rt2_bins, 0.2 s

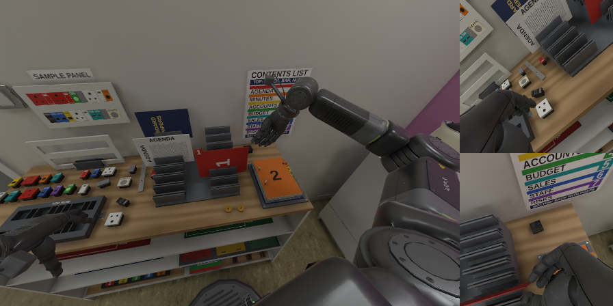R 458 -316 226, 6 68 -73, 57 -63 -53, 13, tips 15 33 125, 21 61 125, 4 61 125, -13 61 122, -28 63 109. L 359 268 143, 0 0 -100, -94 34 0, 96, tips 15 12 123, 21 -106 124, 4 -106 125, -13 -107 122, -28 -104 102. Base. Camera 75 -35 578, 67 -31 -67, -41 -91 1

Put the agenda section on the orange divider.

0 146 164 139 101 116 150 220 128 128 128 128 128 128 128 128 128 128 128 128 128 128 128 128 128 128 128 128 128 0 128 128 128 128 128 128 128 128 128 128 128 128 128 128 128 128 128 128
